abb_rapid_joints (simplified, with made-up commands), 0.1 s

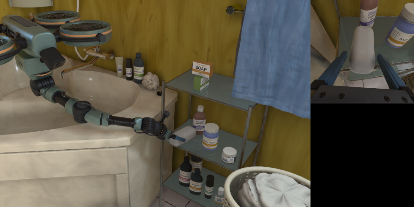R joints -6 81 -90 41 130 -51 115, 566 453 49, -4 79 -61, 100 4 0, 80. Torso joints 153. Camera 1425 -414 884, -67 57 -47, 64 77 1
MoveAbsJ [-6.2,80.8,-89.9,40.8,130.5,-51.0,115.3], v10, fine, tool0;
g_MoveTo 80.0;
Set_torso [152.9];

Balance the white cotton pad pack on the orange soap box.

MoveAbsJ [-9.7,79.4,-88.8,35.8,130.6,-51.2,113.1], v200, fine, tool0;
